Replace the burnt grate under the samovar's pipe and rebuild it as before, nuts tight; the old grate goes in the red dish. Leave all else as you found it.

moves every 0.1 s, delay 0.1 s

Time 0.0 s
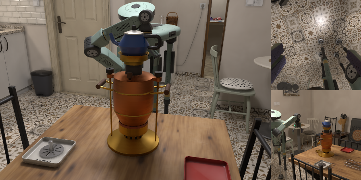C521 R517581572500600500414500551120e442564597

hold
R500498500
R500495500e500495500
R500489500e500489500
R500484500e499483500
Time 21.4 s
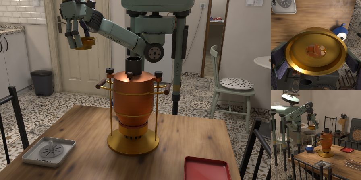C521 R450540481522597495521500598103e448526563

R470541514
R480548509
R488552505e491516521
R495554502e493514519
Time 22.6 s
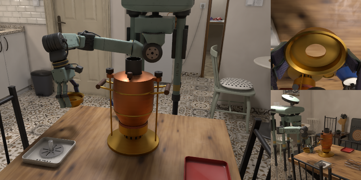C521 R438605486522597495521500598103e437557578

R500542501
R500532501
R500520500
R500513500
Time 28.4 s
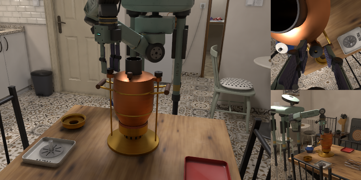C521 R480556463500600500432500427035e458519547

hold
hold
hold
hold
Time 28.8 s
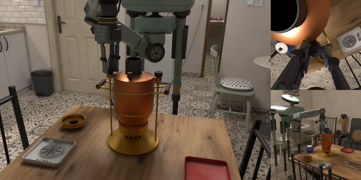C521 R480556463500600500432500426026e458519547

hold
R500500501500497500500
R500500501500476500500
R500500501500452500500
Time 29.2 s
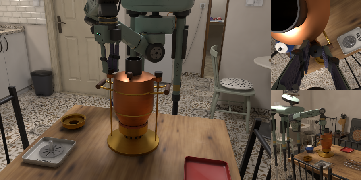C521 R480556463500600500433500426026e458519547

R500500501500441500500
R500500501500439500500
R500500501500438500500
R500500501500437500500e494519492
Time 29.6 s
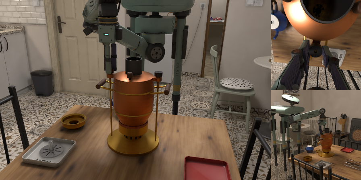C521 R480556463500600500515500401026e455526544

R500500501500438500500
R500500501500437500500e498508496
R500500501500438500500e499502500
R499500501500437500500e499501500
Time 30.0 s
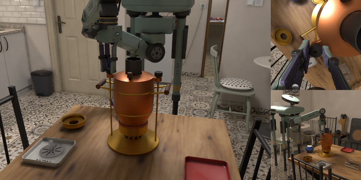C521 R480556463500600500586500449026e454530542

R499500501500437500500e500499501
R499500501500438500500
R499500501500437500500e500500501
R499500501500438500500e500498501
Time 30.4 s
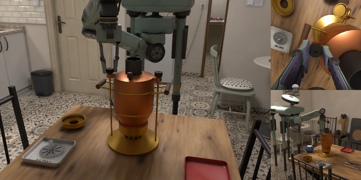C521 R481556463500600500593500537026e454531542

R499500501500439500500e500498501
R499500501500438500500e500499500
R499500501500437500500
R499500500500438500500e500498501
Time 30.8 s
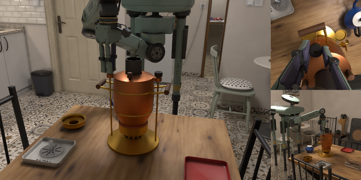C521 R481556463500600500530500595026e454531542

R499500500500438500500
R499500500500439500500e500500501
R499500500500438500500e500500502
R499500500500438500500e500500501
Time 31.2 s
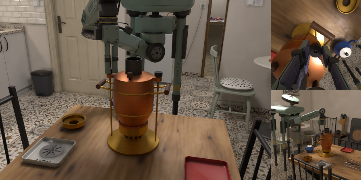C521 R481556463500600500443500582026e454530542

R499500500500439500500e500498501
R499500500500442500511
R500500500500464500500
R500500500500485500500
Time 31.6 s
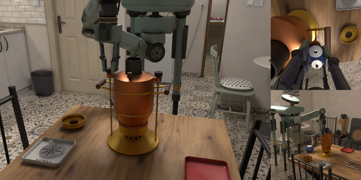C521 R480556463500600501401500514029e454531541

hold
R500500500499504500500
R500500500500525500500
R500500500500548500500
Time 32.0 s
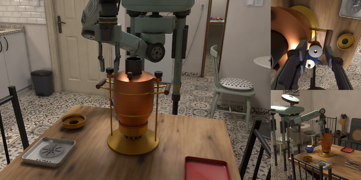C521 R480556463500600500401500514037e454531542

R501499500500560500500
R500500500500561500500e505483509
R500500500500562500500
R500500500500561500500
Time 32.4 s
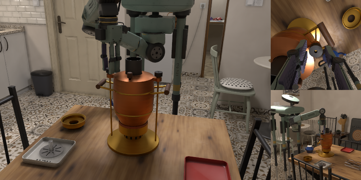C521 R480556463500600500445500584037e456524545

R500499500500562500500e503492504
R499500500500561500500
R500500500500562500500e499501502
R500500500500561500500e499501501
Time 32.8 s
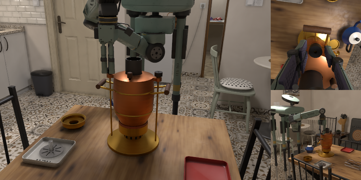C521 R480556463500600500531500595037e457521546

R500500500500562500500e499502500
R500500500500561500500e500499501
R500500500500561500500e499503499
R500500500500562500500e500499501
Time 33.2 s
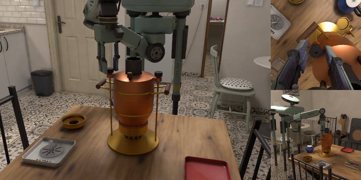C521 R480556463500600500594500535037e457522546

R500500500500561500500e499501500
R500500500500562500500e501497501
R500501500500563500500e500501500
R500500500500561500500e501498501
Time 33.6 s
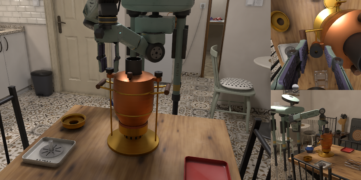C521 R480556463500600500586500449037e457521546

R500500500500561500500e500501499
R500499500500562500500e500500499
R500500500500563500500e499502498
R500500500500561500500e500499500
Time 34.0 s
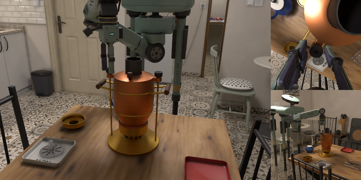C521 R480556463500600500525500403037e457521546

R500500500500561500500e500500499
R500500500500558500500
R500500500500537500500
R500500500500514500500
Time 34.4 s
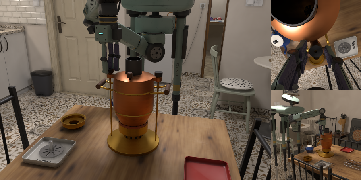C521 R480556463500600500436500423037e457519547

hold
hold
R500500500500500500481
hold
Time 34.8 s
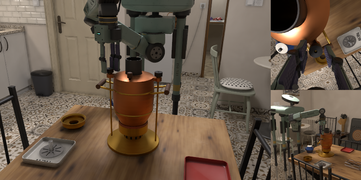C521 R480556463500600500432500427037e457519547

hold
hold
hold
hold
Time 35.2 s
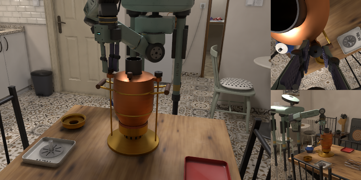C521 R480556463500600500432500427026e457519547

R500500501500496500500
R500500500501475500500
R500500500501452500500
R500500501500440500500e493519492
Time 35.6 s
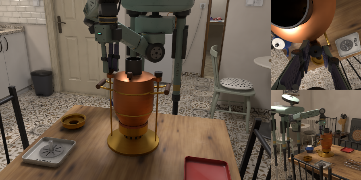C521 R480556463499600500461500408026e457522546

R500500501500438500500
R500500501500438500500
R500500501500439500500
R500500501501439500500
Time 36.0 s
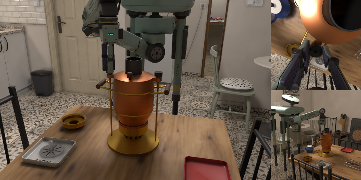C521 R480556463500600500547500412026e454529543

R500500501501438500500e499504498
R500500501500438500500
R499500501500439500500e500497501
R499500501501437500500
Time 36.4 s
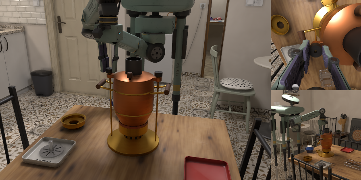C521 R481556463500600500598500482026e454530542

R499500501500439500500e500501499
R499500501500437500500e501498501
R499500501500439500500
R499500501500439501500e500498501
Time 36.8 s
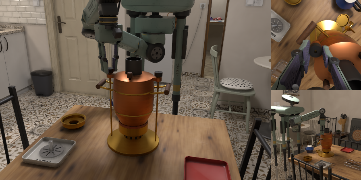C521 R481556463500600500576500566026e454531542

R499500501500439501500
R499500501500438500500e501495502
R499500500500439500500
R499500500500440500500e500502499
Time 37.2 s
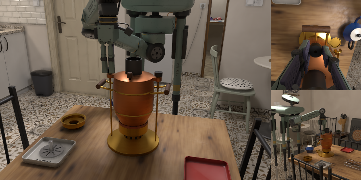C521 R481556463500600500508500600026e454530542

R499500500500438500500e500498501
R499500500500437500500
R499500500500437500500e500499501
R499500500499437500500e500499501
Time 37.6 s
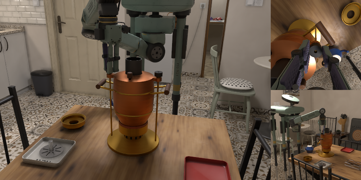C521 R480556463500600500419500559026e454531541

R500500500499443500511
R500500500500463500500
R500500500500486500500
hold
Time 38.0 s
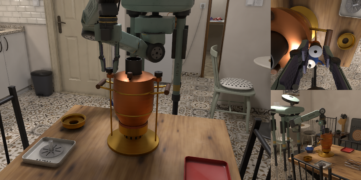C521 R480556463500600500400500508037e454532541

R500500500500504500500
R500500500500525500500
R500500500500548500500
R500499500500559500500
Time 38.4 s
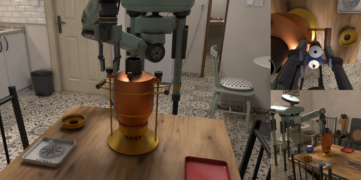C521 R480556463500600500405500531037e454531541

R500499500500562500500
R500500500500561500500
R500500500500561500500e506482509
R500500500500562500500
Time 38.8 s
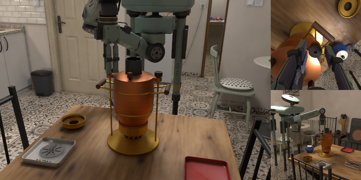C521 R480556463500600501476499597037e456523545

R500499500500561500500e502494503
R500500500499561500500e500498502
R500501500499562500500e499501500
R500500500500562500500e500499501
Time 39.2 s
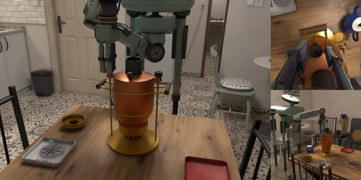C521 R480556463500600500561500579037e457521546

R500500500500561500500e499502499
R500500500500561500500e499502499
R500500500500561500500e500502499
R500499500500561500500e501499500
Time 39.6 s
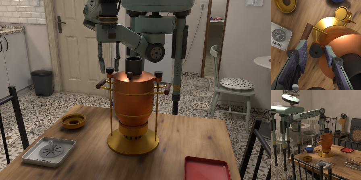C521 R480556463500600500600500501037e457522546

R500500500500560500500e500499500
R500500500500562500500e500499501
R500500500500561500500e500500500
R500500500500561500500e500500501
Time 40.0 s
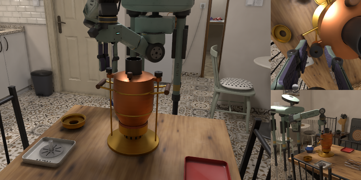C521 R480556463500600500572500431037e457521546

R500500500500562500500e500499501
R500500500500562500500e499502499
R500500500500562500500e500500500
R500501500500561500500
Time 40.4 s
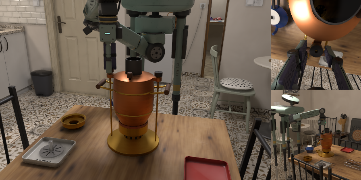C521 R480556463500600500491500400037e457521546

R500500500500557500500e501497501
R500499500500537500500
R500500499500515500500
hold
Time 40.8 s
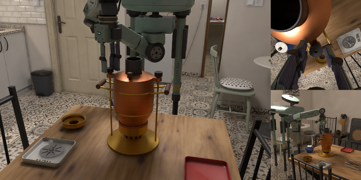C521 R480556463500600500432500426037e457520546

hold
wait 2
R500500501500500500481
hold
R500500500
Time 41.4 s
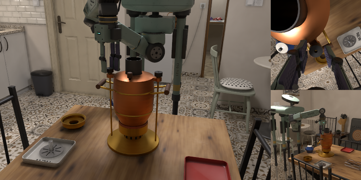C521 R480556463500600500432500427032e457520547

hold
hold
hold
hold
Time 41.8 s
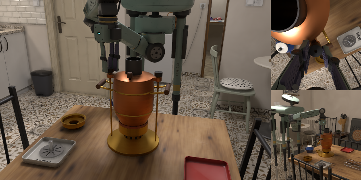C521 R480556463500600500432500427026e457520547

hold
R501500500500487500500
R501500500500463500500
R501500500500445500500e494518492
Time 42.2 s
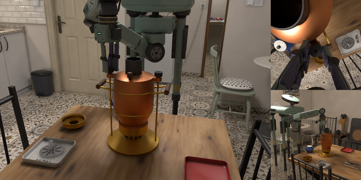C521 R480556463499600500450500413026e456522546

R501500500500438499500
R501500501500438499500
R501500501500438500500
R501500501500438500500
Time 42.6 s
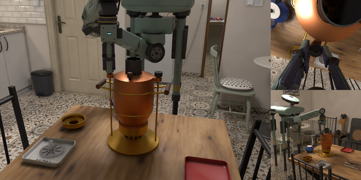C521 R480556463500600500526500403026e455527543

R501500501501438500500e499504498
R500500502501438500500
R500500502501438500500e500498502
R500500502501437500500
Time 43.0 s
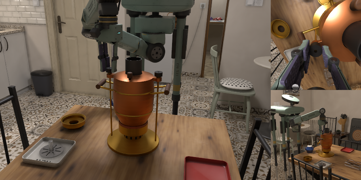C521 R480556462500600500595500470026e454530542

R500500502500437500500e500500500
R499500502500438500500e500498501
R499500502500439500500
R499500502501439501500e500499502
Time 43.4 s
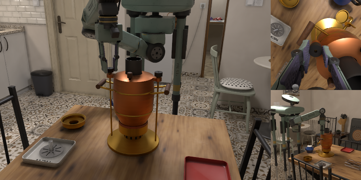C521 R481556463500600499589500546026e454530542

R499500501500437501500
R498500501500439500500e501496502
R498500501500438500500
R498500501500438501500e500501499
